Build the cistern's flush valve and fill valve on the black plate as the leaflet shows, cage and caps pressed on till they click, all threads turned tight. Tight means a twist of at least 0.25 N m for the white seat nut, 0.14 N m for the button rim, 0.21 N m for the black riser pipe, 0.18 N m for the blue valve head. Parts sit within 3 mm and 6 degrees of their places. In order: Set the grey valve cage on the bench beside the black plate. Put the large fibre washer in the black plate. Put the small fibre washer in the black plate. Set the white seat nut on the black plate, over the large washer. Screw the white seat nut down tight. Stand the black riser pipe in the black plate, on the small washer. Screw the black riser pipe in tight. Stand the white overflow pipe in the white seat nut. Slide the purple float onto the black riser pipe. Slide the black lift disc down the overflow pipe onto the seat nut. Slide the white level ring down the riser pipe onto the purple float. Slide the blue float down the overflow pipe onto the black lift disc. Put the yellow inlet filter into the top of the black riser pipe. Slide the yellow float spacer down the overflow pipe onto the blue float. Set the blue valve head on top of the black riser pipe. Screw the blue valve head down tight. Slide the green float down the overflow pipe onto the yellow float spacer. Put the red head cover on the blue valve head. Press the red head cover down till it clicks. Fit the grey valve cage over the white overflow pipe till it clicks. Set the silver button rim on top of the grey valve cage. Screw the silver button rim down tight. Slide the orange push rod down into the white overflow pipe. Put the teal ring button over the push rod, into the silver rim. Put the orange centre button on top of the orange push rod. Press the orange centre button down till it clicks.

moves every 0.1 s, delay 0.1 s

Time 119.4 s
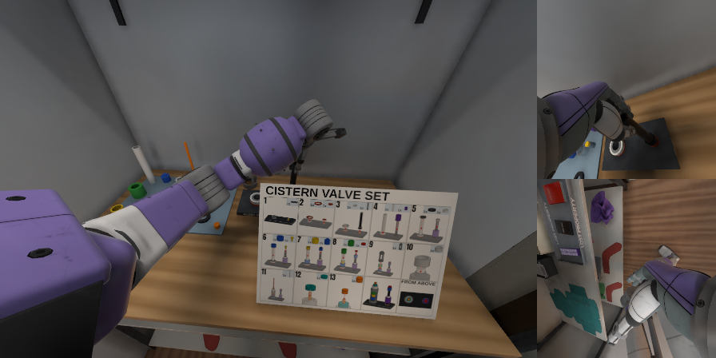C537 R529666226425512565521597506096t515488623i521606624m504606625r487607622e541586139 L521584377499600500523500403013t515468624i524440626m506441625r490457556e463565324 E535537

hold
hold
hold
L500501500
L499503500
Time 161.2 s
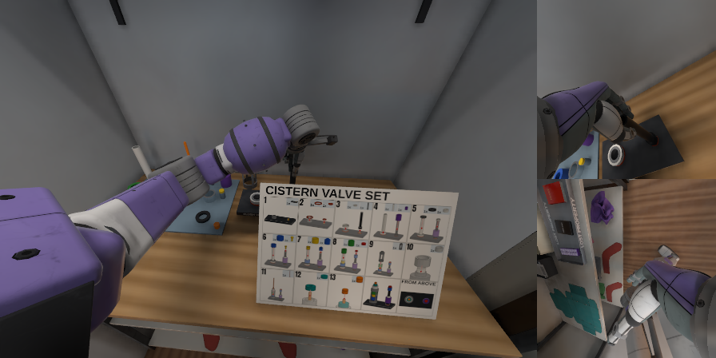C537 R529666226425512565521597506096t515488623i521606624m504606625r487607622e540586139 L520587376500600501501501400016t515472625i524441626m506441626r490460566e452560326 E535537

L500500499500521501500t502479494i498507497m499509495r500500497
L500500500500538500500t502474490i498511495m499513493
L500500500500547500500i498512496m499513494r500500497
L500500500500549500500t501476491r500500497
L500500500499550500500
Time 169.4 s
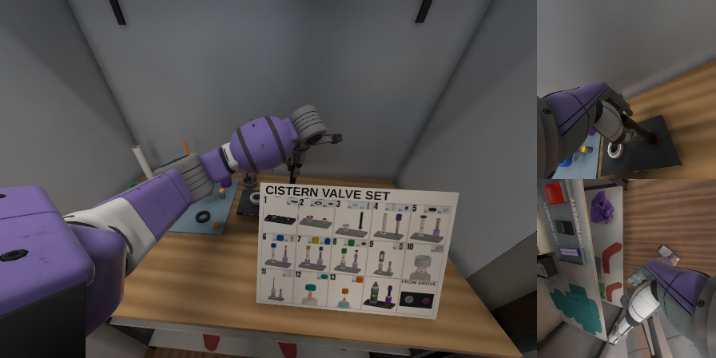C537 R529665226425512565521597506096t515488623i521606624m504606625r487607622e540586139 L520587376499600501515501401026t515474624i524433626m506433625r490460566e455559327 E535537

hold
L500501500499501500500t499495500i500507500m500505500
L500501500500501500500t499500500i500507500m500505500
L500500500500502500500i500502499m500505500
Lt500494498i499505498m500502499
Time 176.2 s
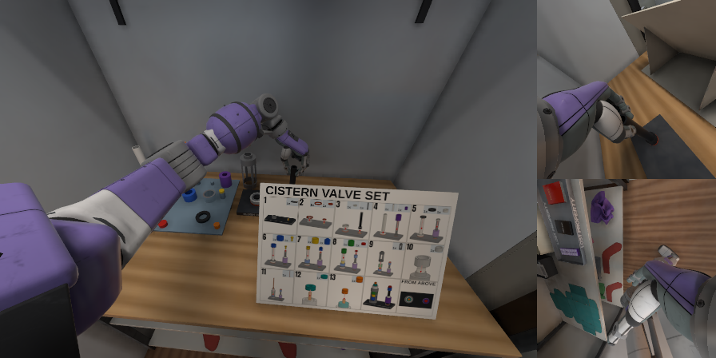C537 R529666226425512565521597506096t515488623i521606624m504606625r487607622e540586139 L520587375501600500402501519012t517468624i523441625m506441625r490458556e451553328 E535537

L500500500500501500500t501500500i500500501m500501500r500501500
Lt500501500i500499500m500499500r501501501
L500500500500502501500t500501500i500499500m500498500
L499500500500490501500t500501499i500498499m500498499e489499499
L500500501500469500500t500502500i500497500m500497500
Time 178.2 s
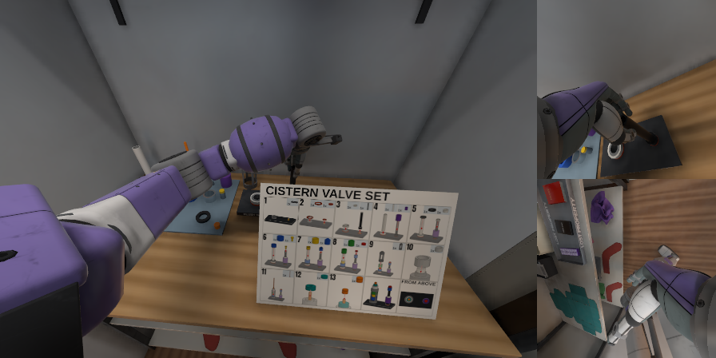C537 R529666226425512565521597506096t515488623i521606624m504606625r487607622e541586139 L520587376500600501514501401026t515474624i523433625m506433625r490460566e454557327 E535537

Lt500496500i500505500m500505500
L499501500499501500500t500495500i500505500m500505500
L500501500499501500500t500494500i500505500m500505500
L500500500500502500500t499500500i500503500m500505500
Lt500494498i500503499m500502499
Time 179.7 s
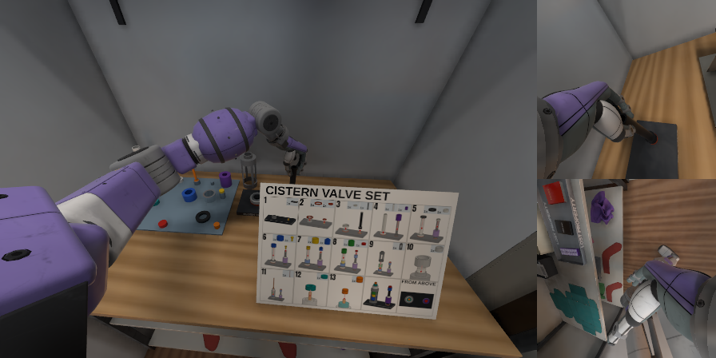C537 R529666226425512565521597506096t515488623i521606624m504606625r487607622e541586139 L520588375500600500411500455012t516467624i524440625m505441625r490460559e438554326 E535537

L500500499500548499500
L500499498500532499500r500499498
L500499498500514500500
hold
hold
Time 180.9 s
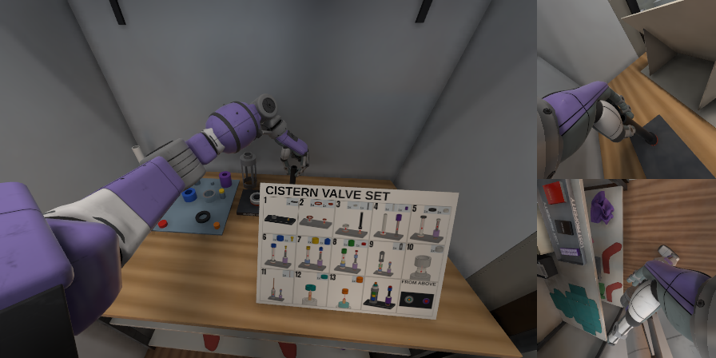C537 R529666226425512565521597506096t515488623i521606624m504606625r487607622e541586139 L520588375501600499402501520012t516468624i524441625m505441625r490457556e450552328 E535537

L500500499501498501500t500501500r500501500
L500500500501479501500t500501500i500498500m500498500
L500500500500459501500t500501500i500498500m500498500
L499500500500449500500t500503500i500495500m500495500r500500501
L500500500500447499500t500504500i500494500m500494500r500501505
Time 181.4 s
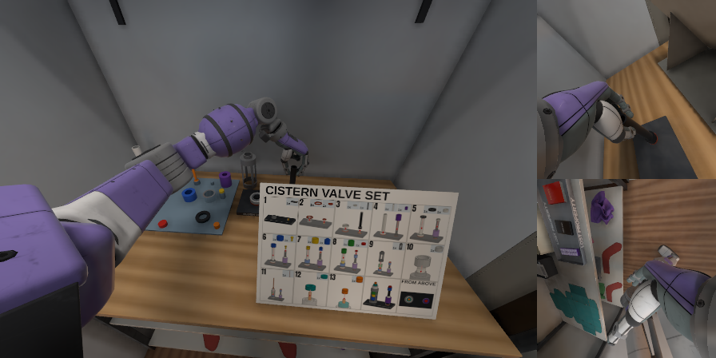C537 R529666226425512565521597506096t515488623i521606624m504606625r487607622e541586139 L520588375499600500402499482018t515470624i524438625m505438625r490458556e443554327 E535537

L501500500500446499500t500503500m501495500r500502506
L501500500500446499500m501498500r500502506
L500500501500447500500r500500505
L500500501500446500500r500500504
L501499500500445500500e536502505
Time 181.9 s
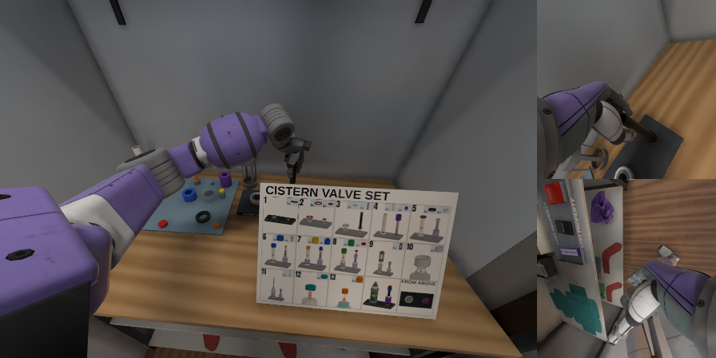C537 R529666226425512565521597506096t515488623i521606624m504606625r487607622e541586139 L520588376500600500457500410026t515474624i524433625m506433625r490460564e439556326 E535537

L501500500501448500500
L500499500501466501500r500500501
L500501500500486501500
hold
hold
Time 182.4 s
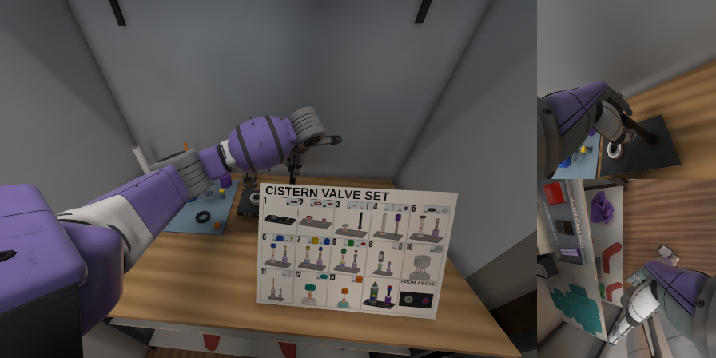C537 R529666226425512565521598506096t515488623i521606624m504606625r487607622e540586139 L520588376500600501515501401026t515474624i524432625m506433625r490460566e453557327 E535537

Lt500497500i500503500m500503500
L500500500499501500500t500495500i500505500m500505500
L500500500i500505500m500505500
L500500500500502500500t500496500i500505500m500505500
Lt500501500i500505500m500505500
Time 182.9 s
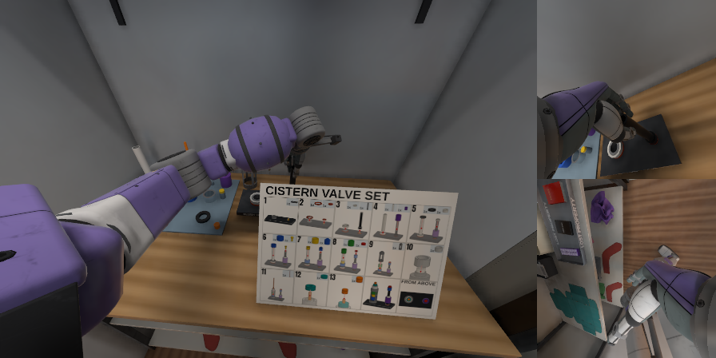C537 R529666226425512565521597506096t515488623i521606624m504606625r487607622e541586139 L520588376500600500514500401018t515470625i524437625m506437625r490460566e453557327 E535537

L500500500500502500500i500505500m500502500
Lt500496499i499502499m500502499
L500500500500505500500t501486496i498506498m500506497r500499498
L500500500500522500500t502478493i498509496m499510495r500500497
L500500500500540500500t501483495i499508497m499508496
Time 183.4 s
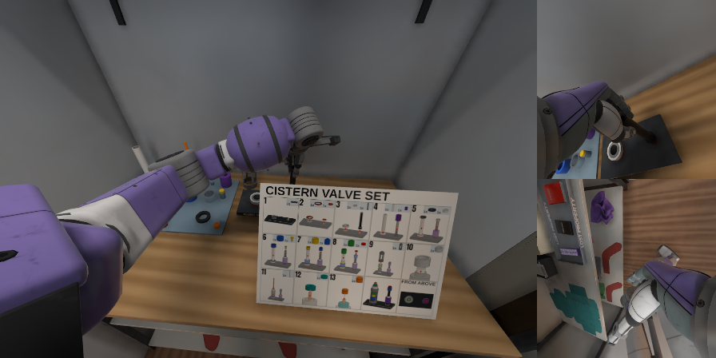C537 R529666226425512565521598506096t515488623i521606624m504606625r487607622e540586139 L520588376500600500505500400014t515469624i524440625m506440625r490459565e452557327 E535537

L500500500500549500500t501482495i499508497r500500497
L500500500500552500500t500480493i498509496m500509496r500500497e468492497
L500500500500553499500t500478492i498511496m500510496
L500500500500552499500t500477492r500500497
L500500501500551499500
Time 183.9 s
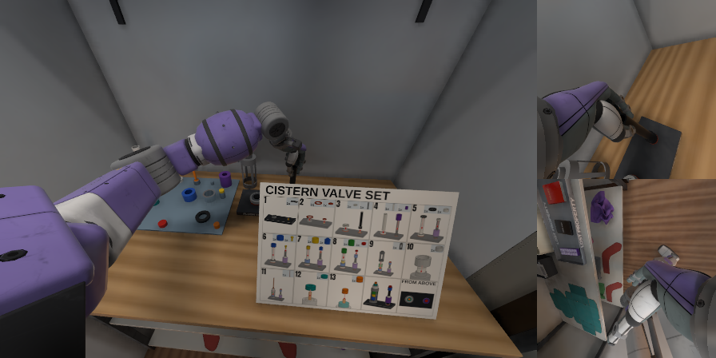C537 R529665226425512565521597506096t515488623i521606624m504606625r487607622e541586139 L520587375499600500427500432012t516468624i524441625m506440625r490460561e437554326 E535537

L500500501500552499500m500511495r500499497
L500500500500552500500
L500500500500550500500
L501500499500533499500r500499498
hold
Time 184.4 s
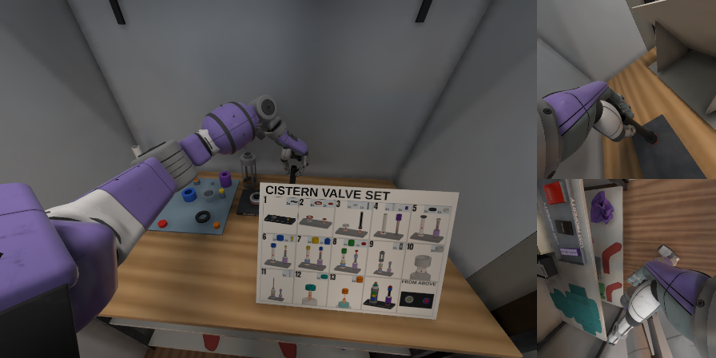C537 R529665226425512565521597506096t515488623i521606624m504606625r487607622e540586139 L520587375500600500401501513012t516468624i525441625m506440625r490459557e446552328 E535537

hold
hold
L500500500501501501500t500483494i498508497m500508496r500499500
Lt500494498i499502499m500503499
L500500500500501500500t500501500i500499500m500499500r500501500
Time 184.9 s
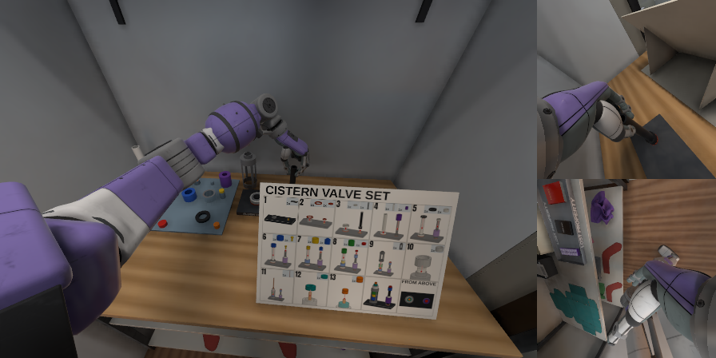C537 R529665226425512565521597506096t515488623i521606624m504606625r487607622e541586139 L520587375501600501402500519012t516468624i524441625m506440625r490457556e450552328 E535537

L500500500500498500500t500501500i500499500m500499500r500501500
L500500500500480500500t500501500i500498500m500498500
L500500501500459501500t500501500i500498500m500498500
L499500500500449500500t500504500i500494500m500495500r500500502
L500500500500447499500i500494500m500495500r500501505e474498494
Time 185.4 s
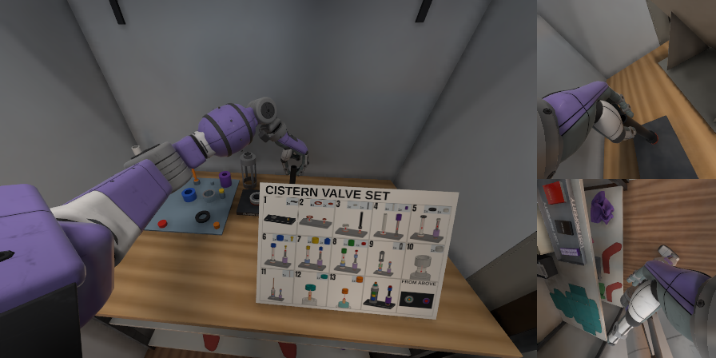C537 R529665226425512565521597506096t515488623i521606624m504606625r487607622e541586139 L520587376499600501402499482018t516471624i525438625m506437625r490458556e443553327 E535537

L501500500500447499500t500503500i499495500r500501507
L501500500500447499500i499498500r500502506
L501501499500445500500r500501505
L501499500500445500500r500500503
L501499501500445500500
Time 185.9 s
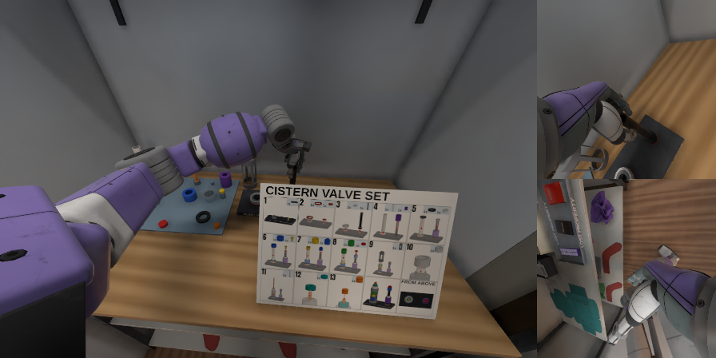C537 R529666226425512565521597506096t515488623i521606624m504606625r487607622e541586139 L520588376499600501457500410026t515474624i524432625m506433625r490460564e439554326 E535537

L500500501500448500500e540503505
L500500500500467500500r500500501
hold
hold
hold
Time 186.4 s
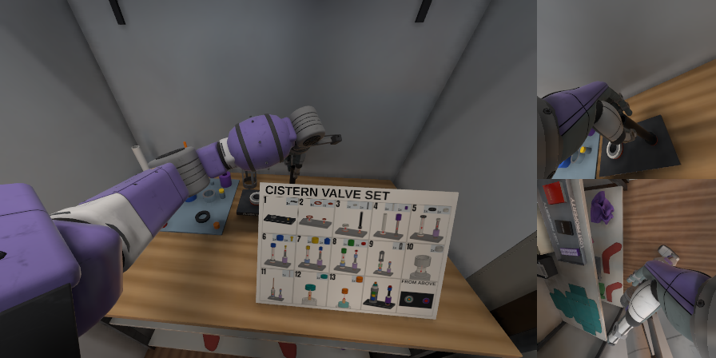C537 R529665226425512565521597506096t515488623i521606624m504606625r487607622e540586139 L520587376500600501514501401027t515474624i524432625m506433625r490460566e453556328 E535537

Lt500497500i500502500m500503500
L500500500500501501500t500495500i500504500m500505500
L499500500t499495500
L499501500500502500500t499495500i500504500m500505500
Lt499500500i500504500m500505500
L500500501500502500500t500501500i500504500m500505500
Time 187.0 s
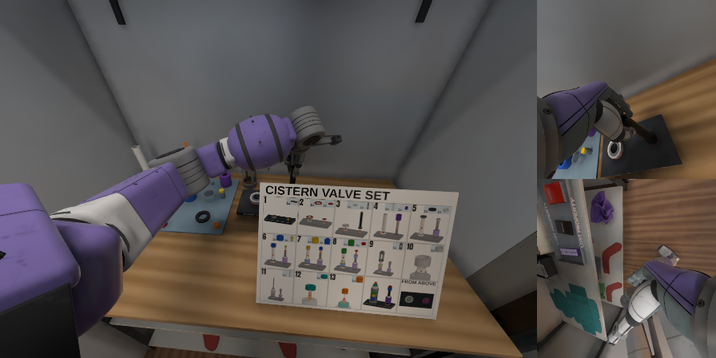C537 R529665226425512565521597506096t515488623i521606624m504606625r487607622e540586139 L520587376499600501512501401018t515470625i524436625m506438625r490460566e452555328 E535537

L500500501i500504500m501500500
L500500500500505500500i500505500
L500500499500521500500i500505500
L500500500499540500500t500493498i499502499m499505498
L499500500499550500500t501485496i498505497m499508497r500500497
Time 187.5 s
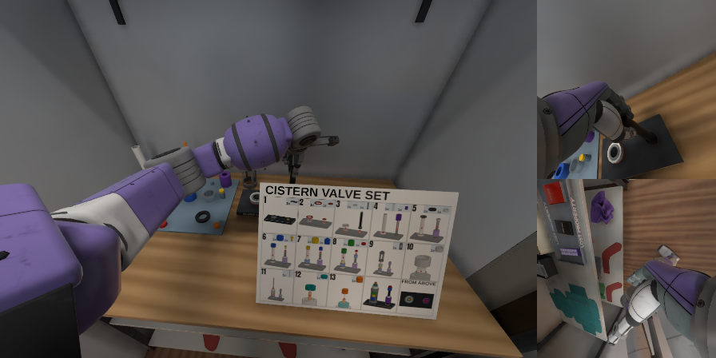C537 R529665226425512565521598506096t515488623i521606624m504606625r487607622e540586139 L520587376499600501499501400016t515471625i524441626m507439626r490460566e449555328 E535537

L499501499500552499500t501477492i498510495m499512495e468493495
L500500499500553499500t501475491i498513495r500500497
L500500500500553499500t500477491r500500497
L500500500500553499500t500478492m500511495r500500497
L500500500500552499500t499478492
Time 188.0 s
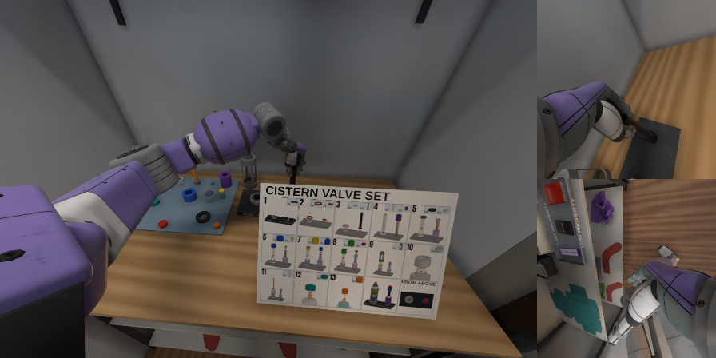C537 R529666226425512565521597506096t515488623i521606624m504606625r487607622e541586139 L520588376499600500420499440012t517468624i524440625m506442625r490460563e437553326 E535537

L500500499500551500500r500499497
L500500499500549500500
L500500498500532499500
Lt497481494i498511496m499509496r500499497
L499499498t496479492i498512495m499510495
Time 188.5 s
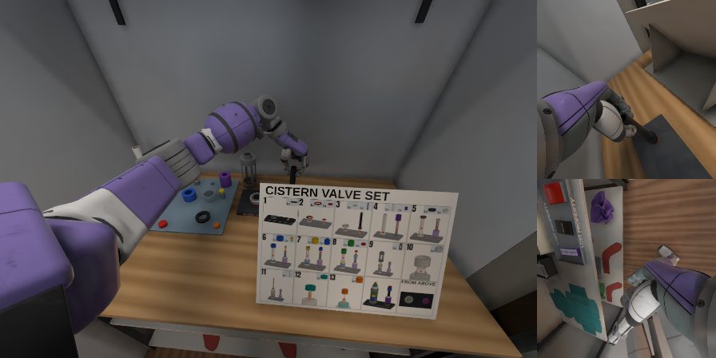C537 R529666226425512565521598506096t515488623i521606624m504606625r487607622e540586139 L520588376501600500401501516012t518468624i524440625m507442625r490459559e449552328 E535537

Lt496478491i498513495
L500500500500500500500r500499499
Lt496478492
hold
hold
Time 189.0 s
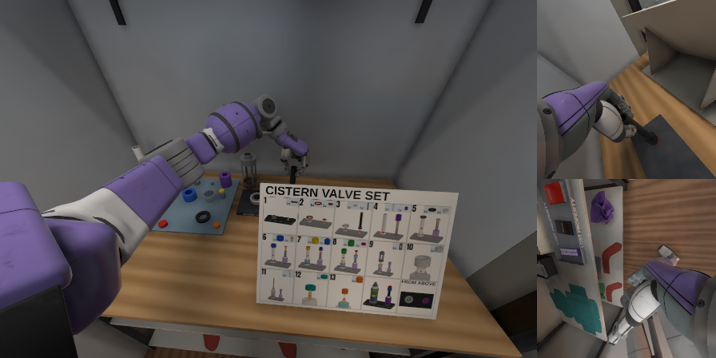C537 R529666226425512565521597506096t515488623i521606624m504606625r487607622e541586139 L520588376502600500402502518012t518468624i524440625m506442625r490457556e450552329 E535537

L499499499500501501500t496481493i498510496m500509496
L499499499501502501500t498492498i499504499m500504499
Lt500501500i500499500m500500499
L499500499499500501500t500501500m500499500
L499503500493489501500t500502500i500499500m500498500
L500506501486477500500t499502500i500498500m500498500
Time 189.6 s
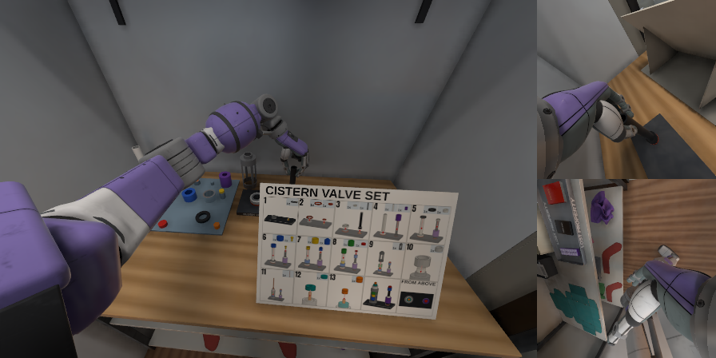C537 R529666226425512565521597506096t515488623i521606624m504606625r487607622e540586139 L520588376501600500402501519015t519469624i525438625m506441625r490457556e450551329 E535537

L499509502483469500500t499504500i500496500m500495500
L498511503482468500500t498510500i500490500m500487500r500502505
L498512503483468497500t498510500i499489500m500483499r500501505
L498513503484468493500t498507500m500489500r500500506
L496516502484468491500m500497500r500501506e472514490
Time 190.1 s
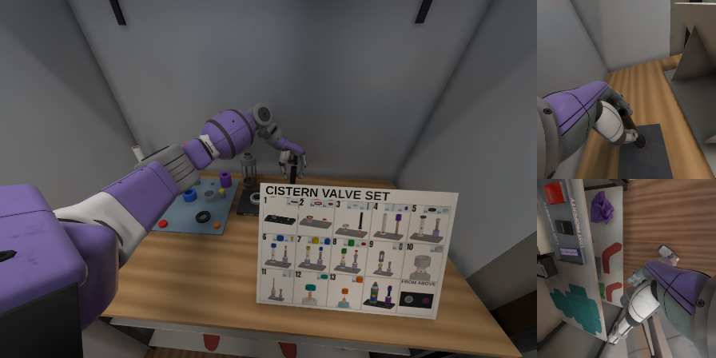C537 R529666226425512565521597506096t515488623i521606624m504606625r487607622e540586139 L520592376508596474405500470034t517478624i524430625m506428625r490459559e446555327 E535537

L496518501486468491500e470512489
L496521500491467493500
L497524499495464496500r500500501
L497524497497464497500r500500501
L498526496498464496500
